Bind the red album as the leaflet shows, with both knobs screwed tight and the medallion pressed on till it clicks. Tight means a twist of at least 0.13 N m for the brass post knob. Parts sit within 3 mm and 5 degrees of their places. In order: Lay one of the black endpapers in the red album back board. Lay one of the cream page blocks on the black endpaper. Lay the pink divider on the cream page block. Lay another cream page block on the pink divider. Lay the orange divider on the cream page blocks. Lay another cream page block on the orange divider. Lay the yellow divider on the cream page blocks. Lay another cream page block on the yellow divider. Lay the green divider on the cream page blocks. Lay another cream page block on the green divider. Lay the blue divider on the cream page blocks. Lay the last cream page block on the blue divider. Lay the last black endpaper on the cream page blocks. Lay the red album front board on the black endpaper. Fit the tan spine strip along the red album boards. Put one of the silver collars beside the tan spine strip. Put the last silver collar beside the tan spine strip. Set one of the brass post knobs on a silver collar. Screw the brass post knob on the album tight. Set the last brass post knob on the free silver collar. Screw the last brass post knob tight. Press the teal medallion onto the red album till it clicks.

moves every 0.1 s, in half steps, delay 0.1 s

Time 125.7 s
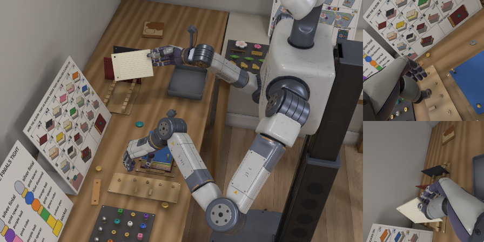C541 R484772657403517484492541591000t516542623i521557625m504555624r487554621l473555609e598802653 L480805546500600500598500482031t515476625i521430626m504430626r488430622l472428610e544775470

R511512439454456480500e491488537
R509514441456456474500
R507516442456454472500
R507516442456454470500t500518492i499486494
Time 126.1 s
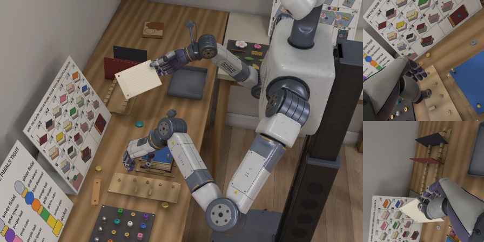C541 R487774643414517451475569568000t516542623i521557625m504556624r487554621l473555609e598800659 L480805546500600500598500482031t515476625i521430626m504430626r488430622l472428610e544775470

R507520440456454470500
R506528434462454471500
R504540424470454471500
R504554412478452470500
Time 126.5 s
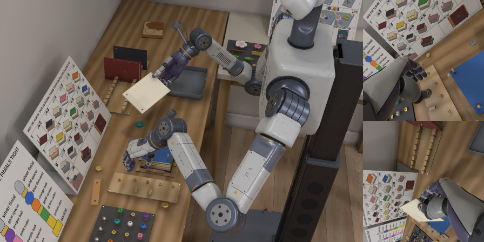C541 R489777630437514424474589537000t516542623i521557625m504556624r487554621l473555609e592799661 L480805546500600500598500482031t515476625i521430626m504430626r488430622l472428610e543775470

R502564404482450470500
R503570398484446471500
R503570400486448473500
R501558416490458477500
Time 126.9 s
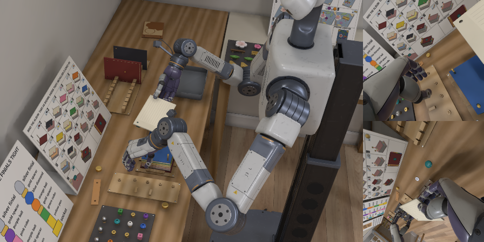C541 R491789611469512406484597518000t516542623i521557625m504556624r487554621l473555609e583798659 L480805546500600500598500482031t515476625i521430626m504430626r488430622l472428610e543775470

R501542438493470483500
R501522466497482490500
hold
hold
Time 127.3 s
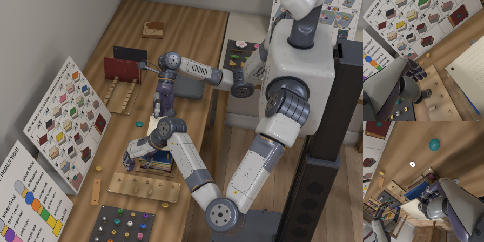C541 R492798597492509401493599509000t516541623i521556625m504556624r487554621l473555609e576797654 L480805546500600500598500482031t515476625i521430626m504430626r488430622l472428610e543775470

hold
R502504500500504502500
R502510500500508502500
R502516500500512502500
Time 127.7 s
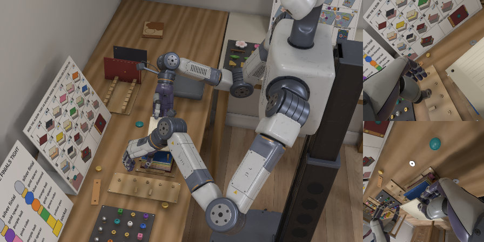C541 R492798597493509401493599509000t516541623i521556625m504556624r487554621l473555609e575797654 L480805546500600500598500482031t515476625i521430626m504430626r488430622l472428610e543775470

R504518498500514502500
R504516498498512502500t499519492i499485494m501497500r500499500
R502514500
R500514500
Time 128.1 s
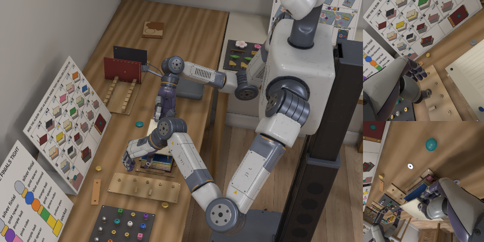C541 R493801597484508402492599510000t516541623i520556625m504556624r487554621l473555609e581799653 L480805546500600500598500482031t515476625i521430626m504430626r488430622l472428610e543775470

R500518500
R500516500m500496498r501497499
R500514500
hold
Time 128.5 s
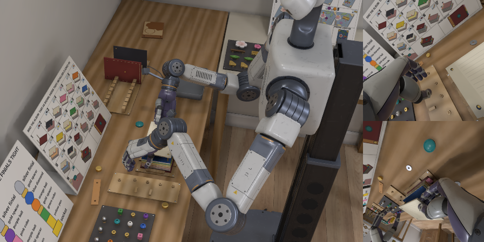C541 R493804597484508402492599509000t515541623i519556625m505556625r487555622l473555609e582800652 L480805546500600500598500482031t515476625i521430626m504430626r488430622l472428610e544775470

hold
hold
R500504500t500517492i501488495m500498499r500498499
R500510500502500500500t500512495i501492497r500499500
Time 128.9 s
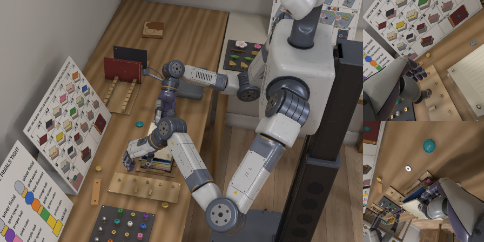C541 R493805597484508402492599509000t515541623i519556625m505556625r488554622l473555609e582800652 L480805546500600500598500482031t515476625i521430626m504430626r488430622l472428610e544775470

R500512498506498497500t500504499i500497499m500499500
R498508498511496493500t500499500i499501500m500501500r500501500l500501500
R498504498519492486500t500498500i499502500m500502500r500502500l500502500
R498500498526488482500t500500499i499501500m500501500r500501500l500501500
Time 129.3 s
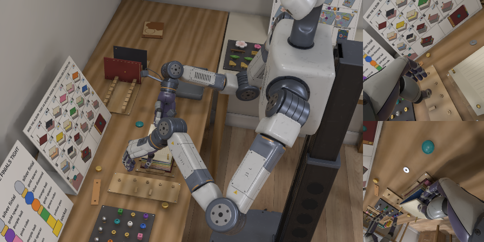C541 R493807597486513402495599514003t515539624i520557625m505557625r488555622l473555609e581799653 L480805546500600500598500482031t515476625i521430626m504430626r488430622l472428610e543775470

R498498502530488480500t500499500i499501500m500502500r500501500l500502500
R497498508526490482500
R500496524517494489500
R505492541504496494500i500499500
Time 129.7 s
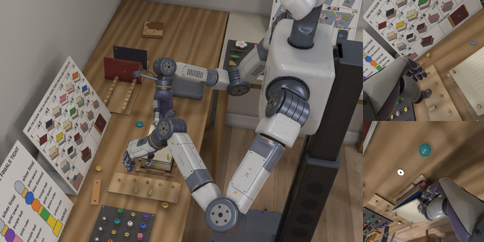C541 R493808598495532405505595531006t515538623i519558625m505558625r487557622l473558609e571795655 L480805546500600500598500482031t515476625i521430626m504430626r488430622l472428610e543775470

R509480563494500503500
R509470581487506511500i501499500r500503500l500503500e536488567
R513468587490516525500t500498500i501501500l500504500e566492576
R512474589497526538500i501501500
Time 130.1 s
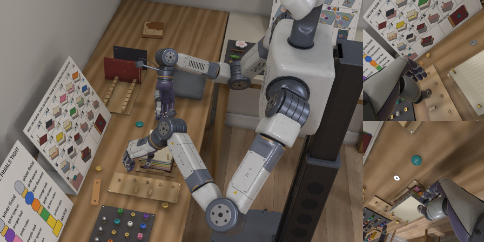C541 R494803613490527404500596527006t515537624i520558625m505559625r487559622l473560609e576793666 L480805546500600500598500482031t515476625i521430626m504430626r488430622l472428610e544775470

R517480586502534546500i501501500
R515482584504538551500m499501500r500499499l499500500
R515484584506540551500t501504499i501498499m499500500
R513486581506540551500t500498501i500501501m500501501
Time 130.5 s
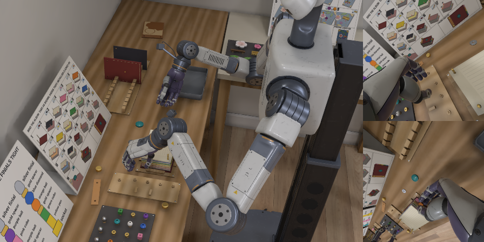C541 R496799627463522410479593531008t515536623i521558625m504559625r487559622l473562609e593794671 L480805546500600500598500482031t515476625i521430626m504430626r488430622l472428610e544775470

R513488583508540549500t501504499i500498500m500499500
R511490583512540547500t500497501i500502500m500501500
R508494589523542538500t500499501i501500500m500499500
R504502593531544531500i500501500
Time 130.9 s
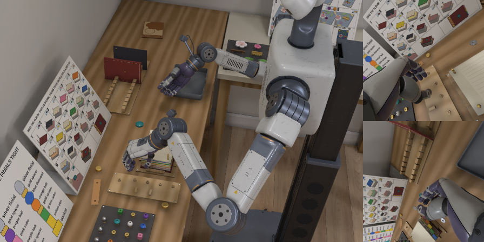C541 R497796644436512424461580546007t515537624i521558625m504559625r487559621l472561609e615796667 L480805546500600500598500482031t515476625i521430626m504430626r488430622l472428610e544775470

R502506595538546525500
R500508594540546524500
R498508594540546522500
R498510596540548520500e500518430
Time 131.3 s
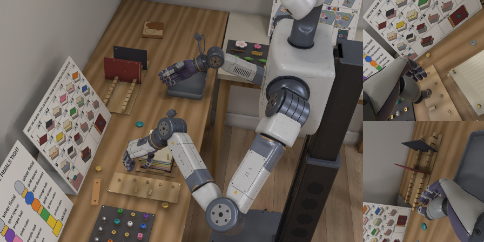C541 R497797664415515450466558574008t515535625i521558625m504558625r487559621l472561609e624799656 L480805546500600500598500482031t515476625i521430626m504430626r488430622l472428610e544775470

R494514598541548516500e487516445
R488518595541548512500e468516449
R482522599542550506500e445520439
R480524597540552501500e423520433
